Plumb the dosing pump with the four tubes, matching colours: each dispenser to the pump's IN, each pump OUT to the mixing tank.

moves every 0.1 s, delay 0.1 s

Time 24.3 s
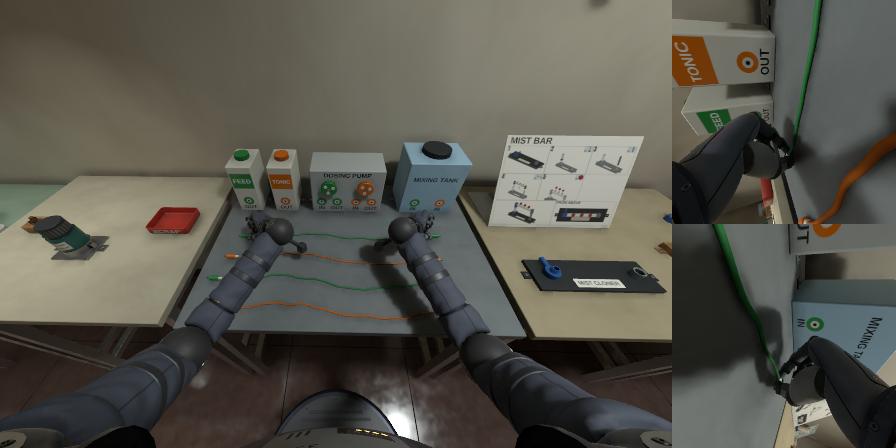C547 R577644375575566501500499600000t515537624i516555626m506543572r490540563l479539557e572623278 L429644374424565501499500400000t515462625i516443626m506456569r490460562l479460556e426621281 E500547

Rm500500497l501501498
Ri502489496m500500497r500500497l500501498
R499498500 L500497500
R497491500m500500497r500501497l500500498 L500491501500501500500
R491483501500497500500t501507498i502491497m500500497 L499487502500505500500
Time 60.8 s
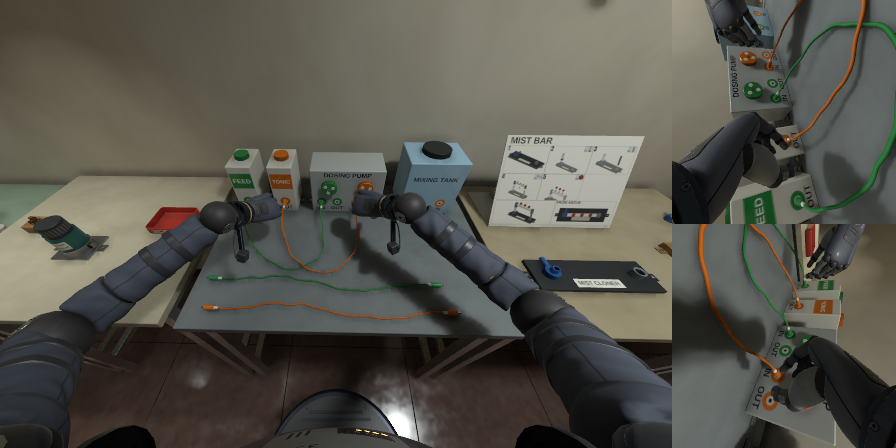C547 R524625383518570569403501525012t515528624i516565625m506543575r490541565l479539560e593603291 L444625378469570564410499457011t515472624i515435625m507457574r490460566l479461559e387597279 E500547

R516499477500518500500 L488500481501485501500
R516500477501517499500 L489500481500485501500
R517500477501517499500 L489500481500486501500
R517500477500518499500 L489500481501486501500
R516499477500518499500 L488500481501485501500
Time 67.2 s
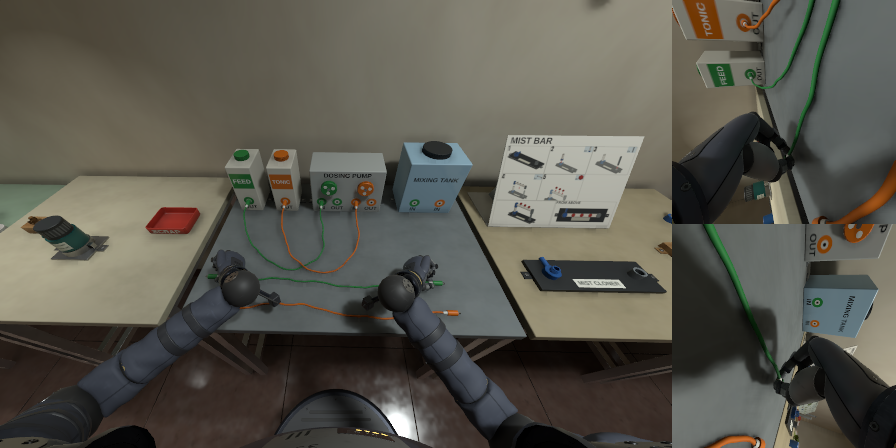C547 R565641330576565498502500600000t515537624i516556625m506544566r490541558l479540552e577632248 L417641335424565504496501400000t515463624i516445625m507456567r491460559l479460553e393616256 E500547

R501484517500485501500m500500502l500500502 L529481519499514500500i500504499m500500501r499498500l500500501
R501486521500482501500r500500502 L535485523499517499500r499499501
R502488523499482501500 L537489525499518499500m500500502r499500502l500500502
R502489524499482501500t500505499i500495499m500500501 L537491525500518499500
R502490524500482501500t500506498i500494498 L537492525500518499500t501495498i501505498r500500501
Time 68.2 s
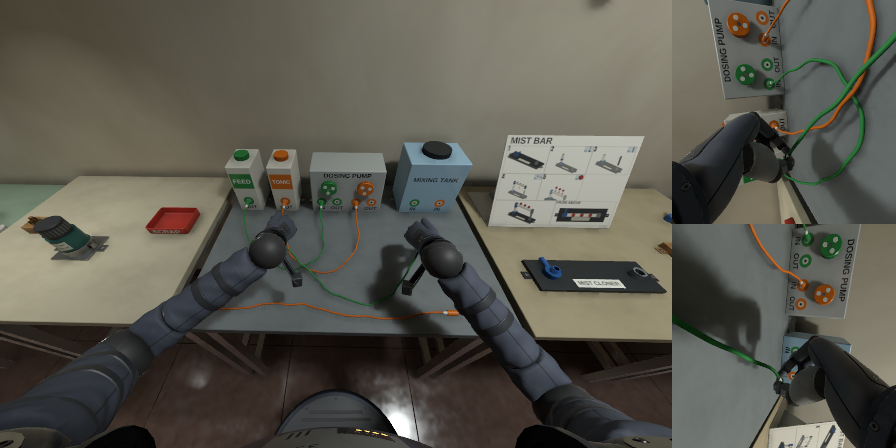C547 R566628356561568541443502582000t515537624i517555625m507544566r490542558l479541553e597621259 L455628362441567545438498421000t515464624i516445626m507456566r490458559l478459554e404613278 E500547

R502494525499481501500m500501498 L537494525499518498500i502509497m500499498r500499498
R503494527499482502500 L538495525500518499500m500499498
R503496527499482502500 L539497524500518499500
R503498526499481501500 L539499522499518499500
R503499526500481501500 L539501521499518499500
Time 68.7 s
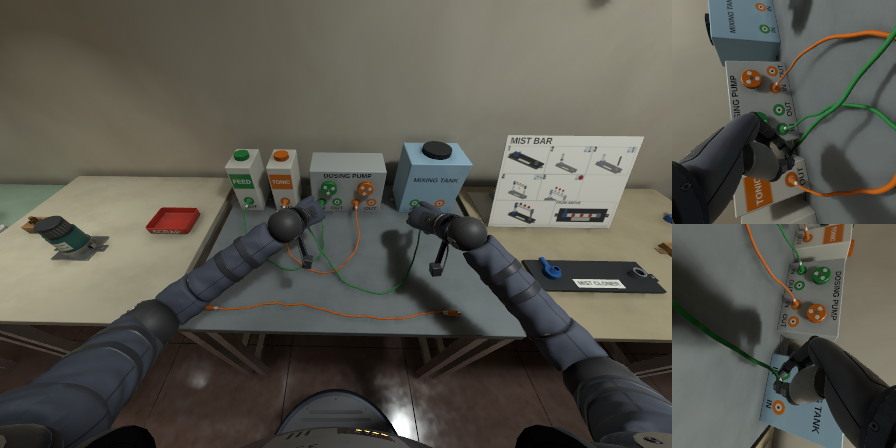C547 R566625371542569558418502557000t515537624i517555625m507545563r490543557l478542551e608609266 L477625376460569561415498447000t515463624i517445626m507455563r490457557l478458552e413608290 E500547

R503501526500482501500 L539503520499518498500
R503503524499485501500 L535505517499516498500
R503503520499487501500 L529505513500513499500
R501503514500490501500t500507498i500492498 L521504509500510499500
R500503508500493501500t500505499i500495499m500500501l500500501 L514503506500507499500i501508497r500500499l501500499
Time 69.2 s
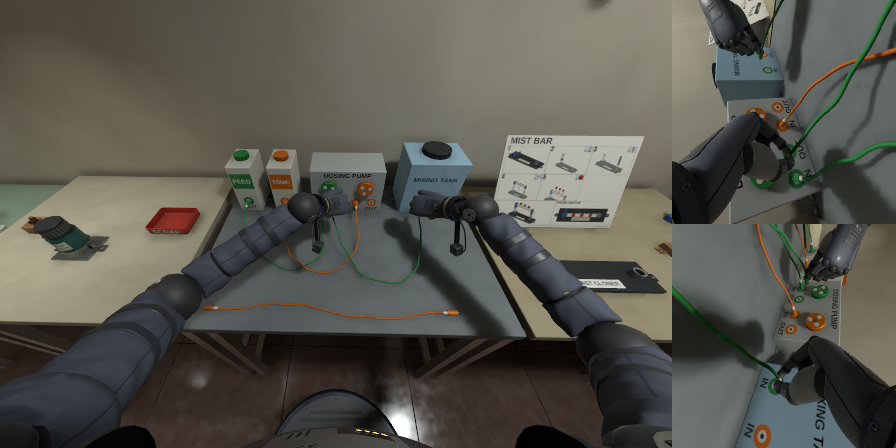C547 R568626385522570568404501529000t515537624i517555625m507545563r490543557l478542551e612599275 L498627387481570569403499475000t515463624i517445626m507455563r490457557l478458552e422602300 E500547

R499502503m500499503r500499502l501499502 L507501502t500493498i500507498m500500501l501500500
R499500501500499500500m500499504r500499503 Lt500495499i500505499m500501502r500501501l501500501
Rt501506498i501494498l501499502 L500500500m500501503r500501503l501501502
Li501506498m500501503l500501503
Lt501494499m500501503r500501502
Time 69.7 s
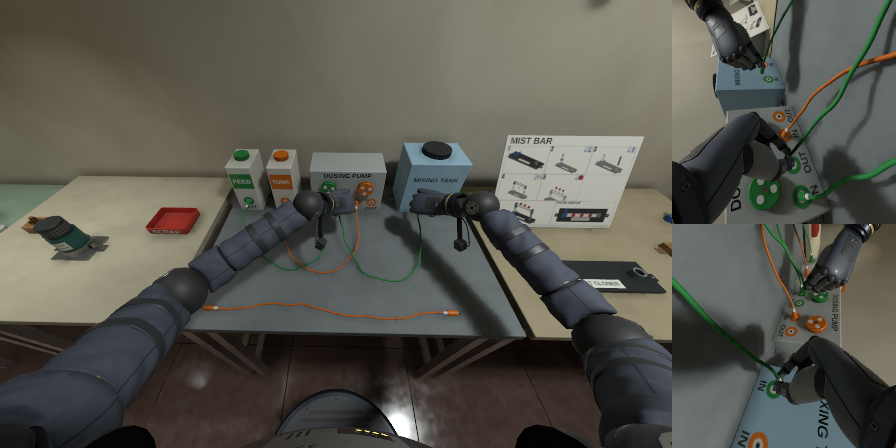C547 R567627387517571569403500523000t515536625i516555626m507544566r490542559l479541553e611599278 L502627388486570570402500481000t515464625i516445626m507455564r490458557l479459552e424601302 E500547

L499501500500501500500t501492498i501508498
L497506502498506500500t501491497i501509497m499500500
L495511506496511500500t501491497r500499499l501500499
R500500500 L495512509496512499500t501489497i502511496m500499498
L496510510497510499500t501490497i502510497r500499498
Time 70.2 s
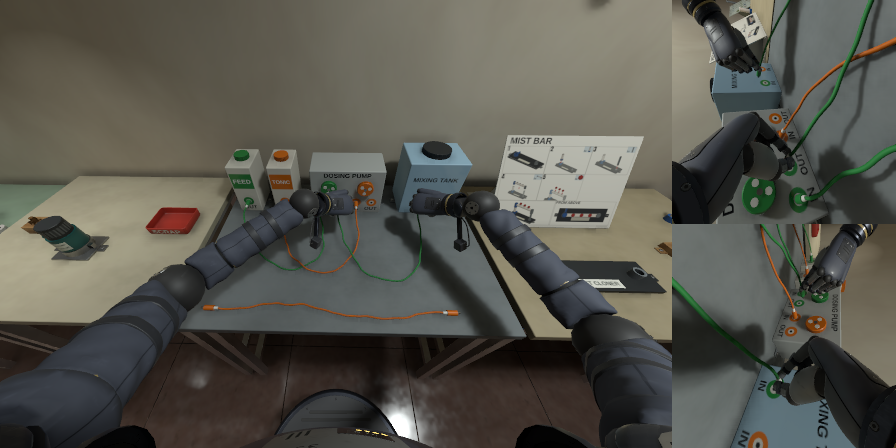C547 R567627387517571569403500523000t515536625i516555626m507544567r490542559l479541554e611599278 L502629389491572569401499487000t515464625i516446626m506456567r490459560l478460554e423598303 E500547

L498505507l500499499
Lm500500499
hold
hold
L499499500502501500500
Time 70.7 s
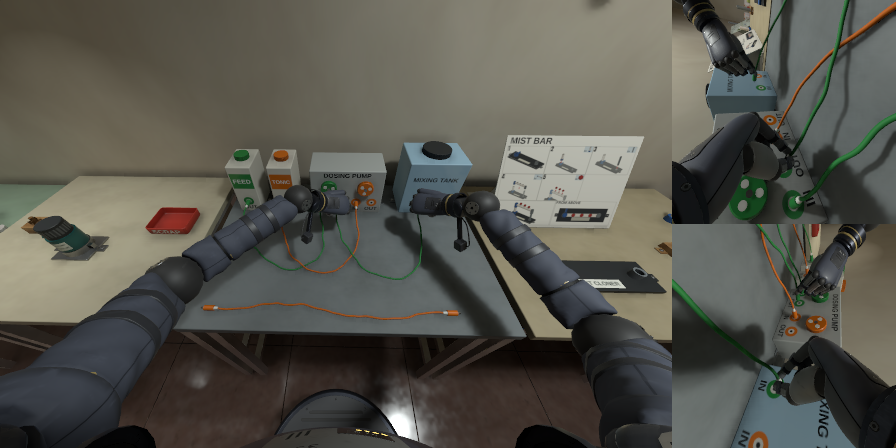C547 R567627387517571569403500523000t515536625i516555626m507544567r490542559l479541554e611599278 L501633393499574567400500498000t515463625i517446626m507456565r490458558l478459553e423596305 E500547

L499499501504501500500
L500499503
L500499504
L500499505
L499500506
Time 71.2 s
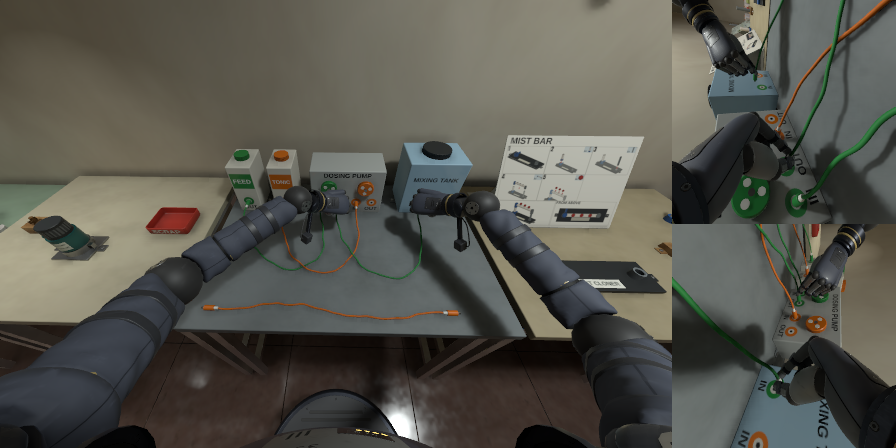C547 R567627387517571569403500523000t515536625i516555626m507544567r490542559l479541554e611599278 L501632394500572570400500499000t515463625i517446626m506456565r490458558l478459553e423596305 E500547

L499500507
L498500508t500489497i501511496m500500499l500500499
L497500510t500487496i501513495r500500499
L497500511t500490497i501510496
L497500510m500500501r500500501l501500501
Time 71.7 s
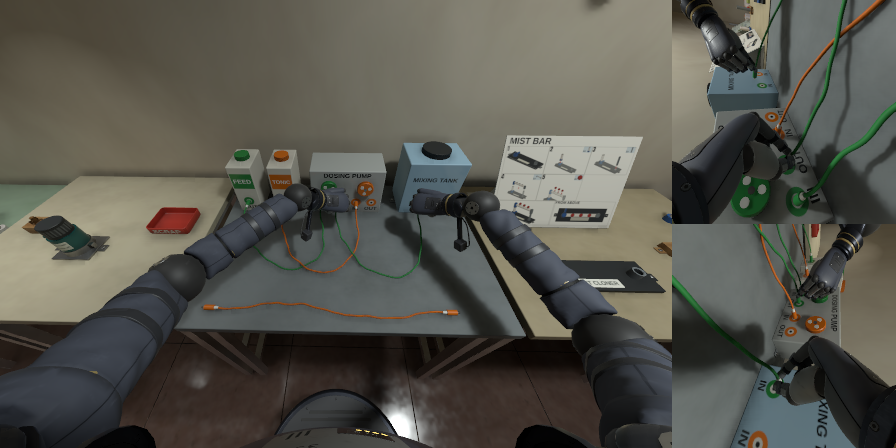C547 R567627388517570569403500523000t515536625i516555626m507544567r490542559l479541554e611599278 L500632396500572569400500500000t516464625i516447626m506456564r490458557l478459552e424595307 E500547

Lm500500502l501501502
Li501509497m500500503r500501503
Ll500501502
L496501510m500501502
L496501512
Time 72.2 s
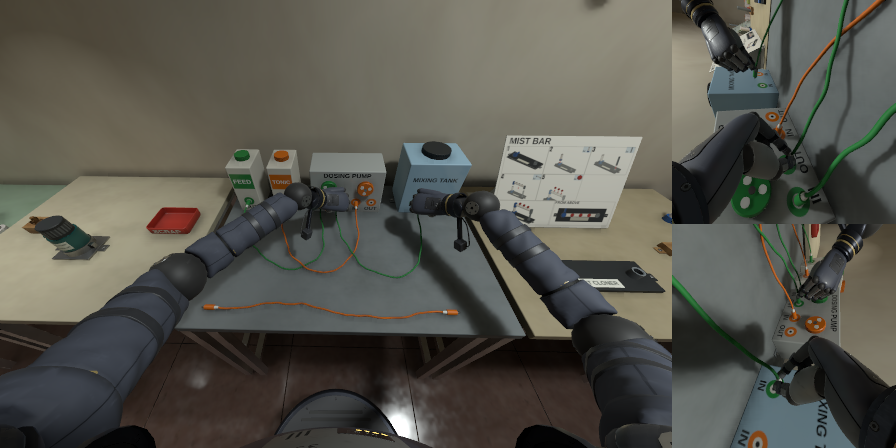C547 R567626388517570569403500523000t515536625i516555626m507544567r490542559l479541554e611599279 L501632397500572569400500500000t517463625i516447626m506456567r490459560l479460554e425595307 E500547

L496501515
L495501517
L494502518
hold
R500503503
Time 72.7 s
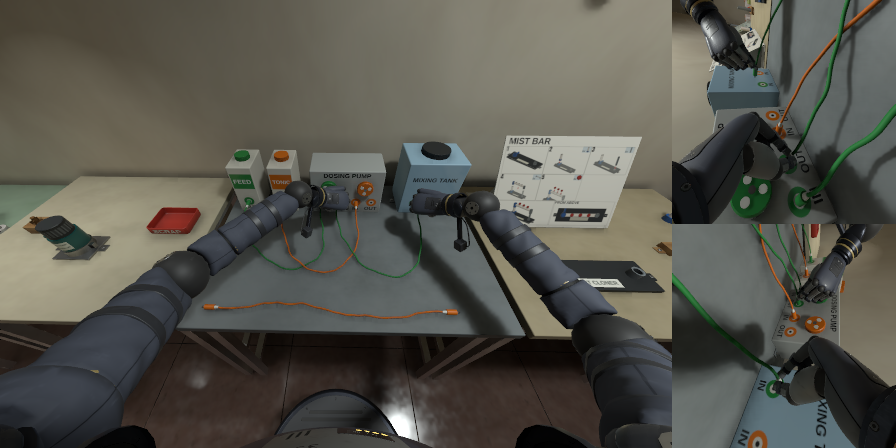C547 R567626388517570569403500523000t515536625i516555626m507544567r490542559l479541554e611599279 L501632399500573569400500500000t518464625i517447626m507457568r490459560l478460555e426594308 E500547

R501506505499498500500 L493503516
R502508505499496500500 L492503515
R503511506498494500500 L494502511
R504513508497493500500 L496502507
R504511509497493501500 L497502503
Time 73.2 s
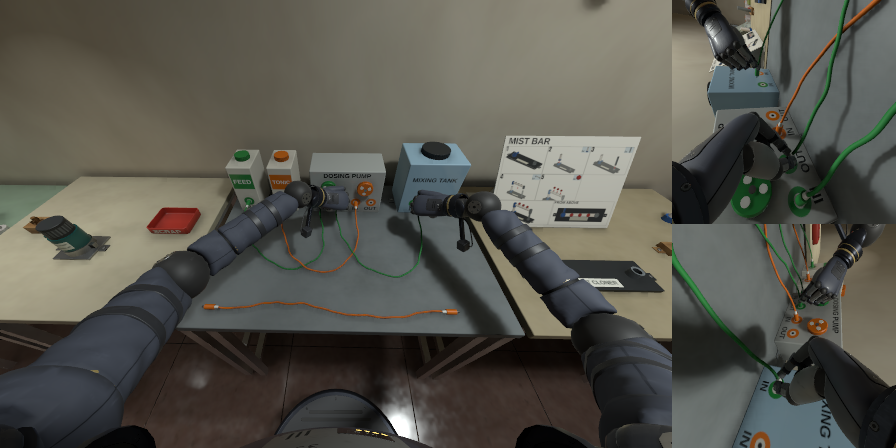C547 R568629388513571569402501518000t515536625i516555626m507544567r490542559l479541554e610599280 L500632399500572569400500500000t518464625i517447626m507457568r490459560l478460555e426594308 E500547

R503509508498493501500 L498501499
R501505506499495500500 L499501497501499500500
R500503504 L499501496
R500501502 L499501496
hold
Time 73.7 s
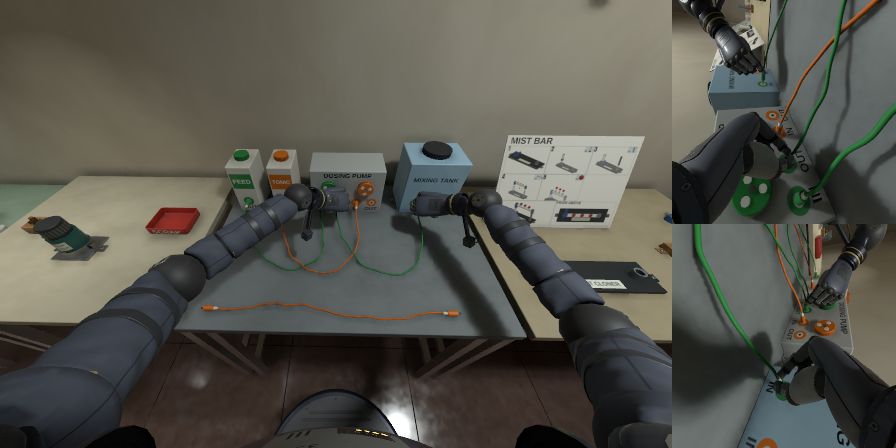C547 R570633390506573568400500508000t515536625i516555626m507544567r490542559l479541554e607598282 L500632396500571570400500499000t515462625i516446626m507457568r490459560l478460555e424595305 E500547

hold
Lt501496499r500500501
R500500501 Li501506498m500500501
R499500502501499500500 Lt501500500i500502499m500500502r500500502l501500501
R499500503 Lt501507500i499493500m500500504r500501503l500500502
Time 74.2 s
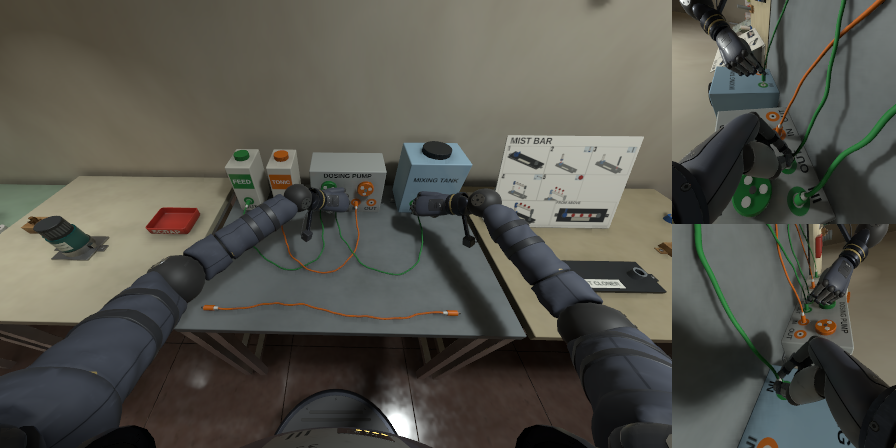C547 R570633391506573568400500508000t515536625i516555626m507544567r490542559l479541554e607598283 L500632396500571570400500499000t514459624i517448625m507457568r490459561l478460555e424596305 E500547

R500500504 Lt501513501i498487500m500500505r500501505
R500500504 Lt501514501i498486500m500500505r500501503l500500502
R500500504 Li499490500m500500502r500500502l500500502
R500499505 Lt500503500i499496500m500500501r500500501
R501498506 Li500499500
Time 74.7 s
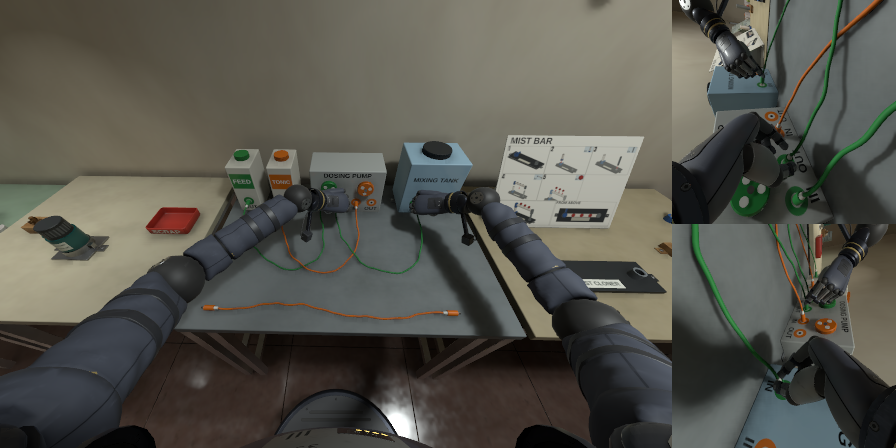C547 R570633393505573568400500507000t516536625i516555626m507544567r490542559l479541554e606598284 L500633396499572570400500499011t515472624i515435625m507457574r490460565l478460558e424596305 E500547

R501499507t500508498i501493498 Ll501501502
R501499509t500509498i501492498
R502499510i501492497m500500499r500500499l500500499
R503499511
R503500512t499510497i501492497
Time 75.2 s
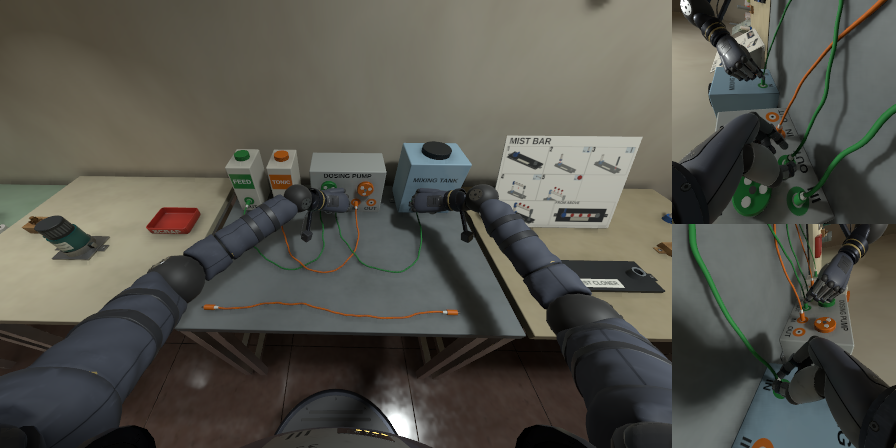C547 R570632395505573568400500507000t517536625i517554626m507544567r490542559l478541554e605598287 L500632396499571570400500499011t515472624i515435625m507457574r490460566l479461560e424596306 E500547

R503500514
R504500515
R504500516
R504500515502501500500
R505500515
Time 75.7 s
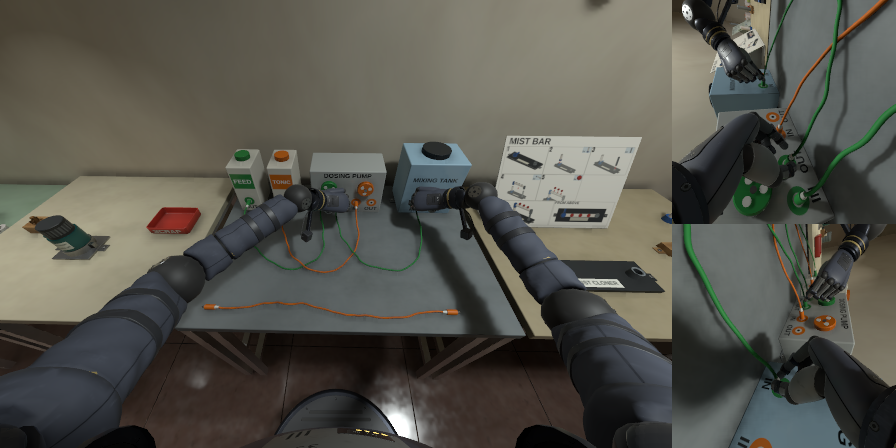C547 R570632397504574567400500506000t519536625i517553625m507544566r490542559l478541553e603597290 L501632396500571570400500499011t515472624i515435625m507457574r490460566l479461560e424596307 E500547

hold
R506501515
R507502514
R506501511t497512496i501491497m500500498r500501499l500501499
R503501507t497511497i500492498m500501498r500501498
R502501503
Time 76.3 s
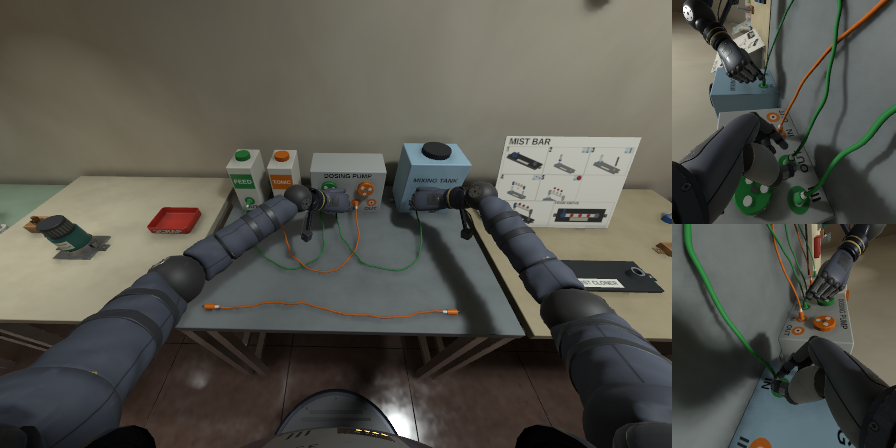C547 R570632397504574568400500506000t519536625i517553625m507544566r490542558l478541553e603597290 L501632396500571570400500499011t515472624i515435625m507457574r490460566l479461560e424596307 E500547

R501501500
R501501499
R500501497t499511497m500499501r500499501
Rt500511497i502490497
Rt500509497i501492497
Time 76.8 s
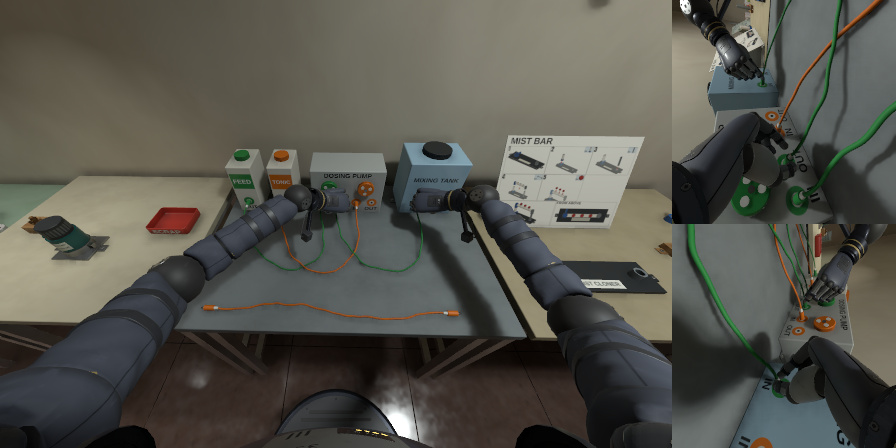C547 R570632395505572569400500507000t515537625i516554626m507545564r490543557l478542552e605598285 L500632396500572570400500499011t515472624i515435625m507457574r490460566l479461560e424596305 E500547

R500501499t501510497i502490497
Rt501511497i502489497
Rt501511497r500501499 L500499499
Rt501506498i501494498m500500502r500500501l501500501 L499494497
Rt501498499i499505500m500500506r500498503l501498503 L497488493
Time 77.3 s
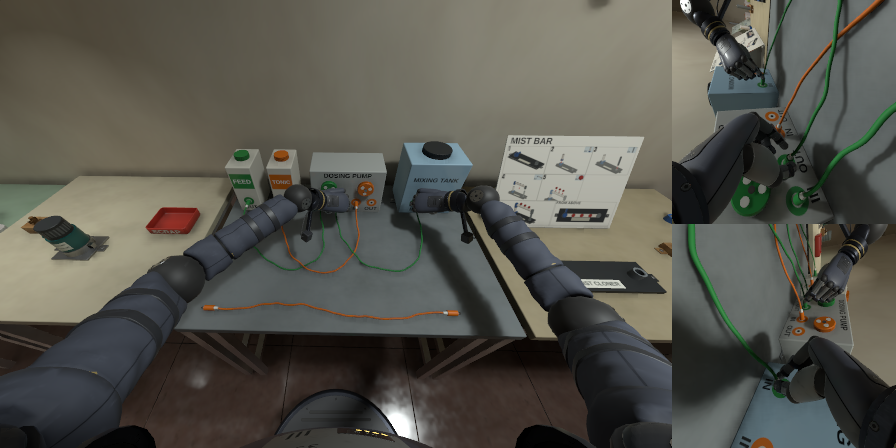C547 R570632395505572569400500507000t514537625i517553626m507544565r490542558l478542552e605598285 L500632395500572570400500499011t515472624i515435625m507457574r490460566l479461560e424596305 E500547

Rt500492499i498512500m500499508r500498507l501498506 L493484486500496500500
R501499498t501491500i498515500m500500507r500499504l500499503 L487485479500492501500
R500492495t501492500i499512498l500500502 L481490475500489501500
R500485490500501500500t500496500i499505499r500500502l500500502e513494493 L476495472501486500500
R499483482500506500500t500499500 L473498471501484501500
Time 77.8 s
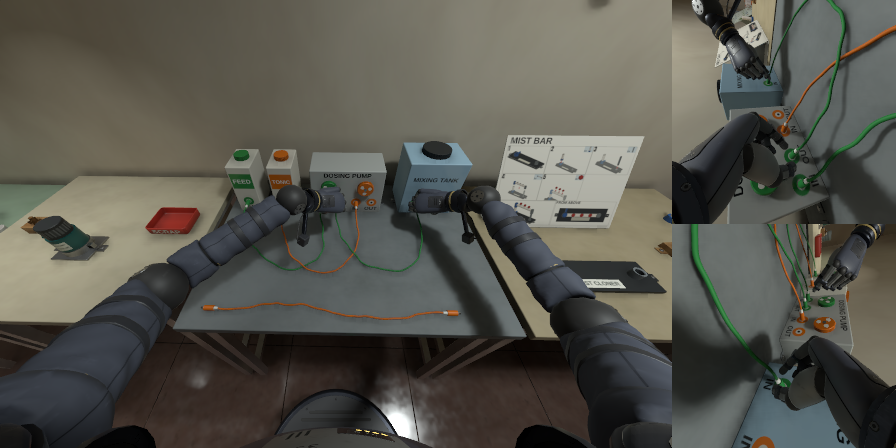C547 R570632394505573568400500507008t515530624i515563626m507543573r490540563l478540557e606598284 L496626388493571570400500491011t515472624i515435625m507457574r490460566l479461560e415598301 E500547

R499485475501511499500i500499500 L473500472501484501500
R498491470501515499500r500500502l501500501 L474501472501484501500
R498496467501517500500 L473501472500484501500e486511479
R497499467501518500500 L473501473500484501500e487509480
R497500467500518499500 L473502473500484501500e490510480
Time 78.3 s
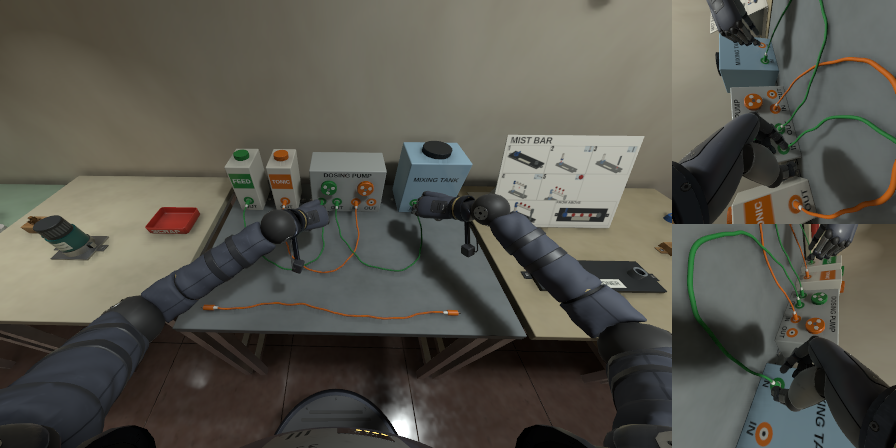C547 R570625379521572567404501528012t515528625i515566625m507544574r490540566l479539559e617596272 L479625371470570565409499459011t515472624i515435625m507457574r490460566l479461560e406606288 E500547

R498500467500518499500 L474503472500484501500e491510480
R499500468501519499500 L474502472501484501500
R499501468501519499500 L473502473501484501500
R499501468501519499500e488522482 L473502473500484501500
R498501468501518499500e486523484 L473502473500484501500
